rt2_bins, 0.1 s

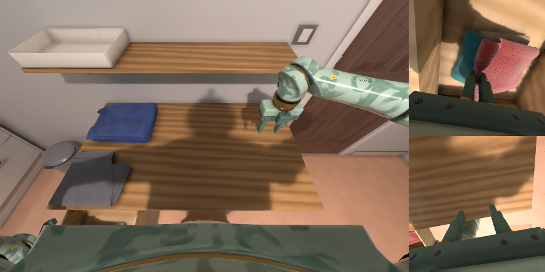R 432 -230 1071, 1 0 -100, 2 -100 0, 48. L 80 547 708, 0 -15 -99, 1 -99 15, 9. Base. Head 0 54. Camera 104 0 1488, 58 0 -81, 0 -100 0

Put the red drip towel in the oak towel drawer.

0 128 128 128 128 128 128 143 128 133 125 128 128 128 245 128 128 128 128 128
